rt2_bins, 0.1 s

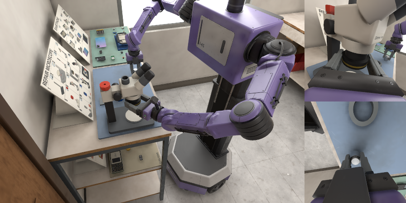R 342 -365 879, 0 0 -100, 97 -24 0, 31. L 496 -53 970, 42 -91 0, -91 -42 0, 71. Base. Camera 739 575 1607, -34 -63 -70, -88 48 0

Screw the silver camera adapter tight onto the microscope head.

0 131 133 138 128 128 142 184 128 128 128 128 128 128 88 128 128 128
